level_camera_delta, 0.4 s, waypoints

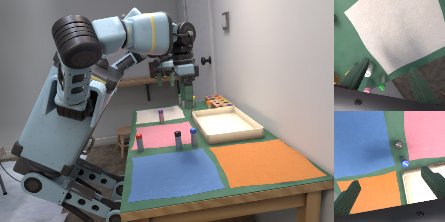R 43 194 774, 0 100 0, -9 0 100, 110. L -27 222 1311, 0 100 0, -80 0 61, 73. Base. Camera 1178, -3 27 96, 99 11 0

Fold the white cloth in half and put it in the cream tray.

R500500500 L466528532500460500490
